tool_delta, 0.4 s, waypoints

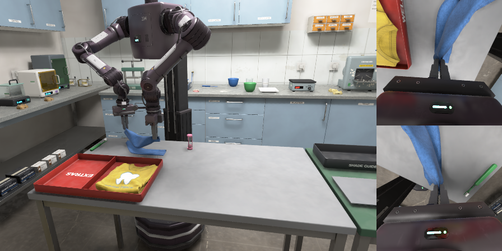R -356 412 1226, 0 100 -1, -91 0 -41, 4. L -171 411 1068, 0 100 0, 18 0 98, 4. Base. Camera 509, -1 32 95, 100 2 0

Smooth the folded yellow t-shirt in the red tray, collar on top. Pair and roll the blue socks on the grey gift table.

R499496500500499500502 L498502499500501502502 B500500500
